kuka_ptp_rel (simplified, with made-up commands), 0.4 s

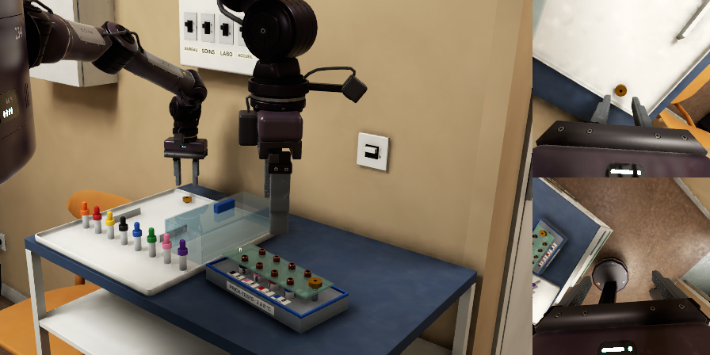R joints 135 33 -130 98 -72 34 148, 504 -199 356, 0 0 -100, 0 -100 0, 110. L joints 69 70 -117 30 -55 35 -39, 326 743 67, 1 -1 -100, -98 22 -1, 38. Torso joints 893. Base. Camera 452 -897 620, 6 95 -31, 100 -5 2

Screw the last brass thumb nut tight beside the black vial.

L: PTP_REL {A1 -0.56, A2 -0.39, A3 -0.01, A4 -0.46, A5 0.43, A6 0.39, A7 0.31}
